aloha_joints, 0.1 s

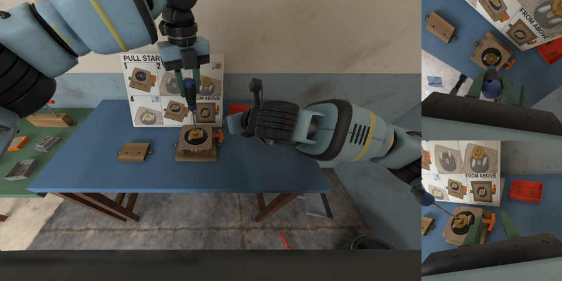R joints 105 37 -78 122 -145 75 66, 563 -71 156, 74 28 -62, 35 -94 0, 40. L joints 133 13 -84 68 100 -103 -99, 576 60 254, 0 -1 -100, 41 -91 1, 33. Torso joints 375. Base. Head 0 50. Camera 203 0 473, 64 0 -76, 0 -100 0
[2.318, 0.225, -1.459, 1.192, 1.739, -1.797, -1.721, 0.30, 1.829, 0.642, -1.358, 2.134, -2.523, 1.314, 1.143, 0.36, 0.375, 0.000, 0.000, 0.000, -0.001, 0.871]

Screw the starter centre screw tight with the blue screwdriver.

[2.305, 0.219, -1.434, 1.186, 1.715, -1.812, -2.174, 0.22, 1.830, 0.641, -1.358, 2.134, -2.522, 1.314, 1.143, 0.36, 0.375, 0.000, 0.000, 0.000, -0.001, 0.870]
